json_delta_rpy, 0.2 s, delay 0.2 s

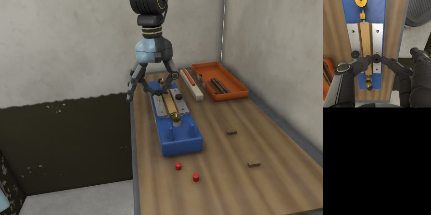R 648 33 127, 1 0 -100, -78 62 -1, 19, tips 0 -24 176, 30 95 177, 0 18 178, -30 94 176. Camera 198 -487 455, 57 65 -50, 72 -69 -7

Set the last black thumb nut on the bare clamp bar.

{"arm": {"grip": 0.03}}
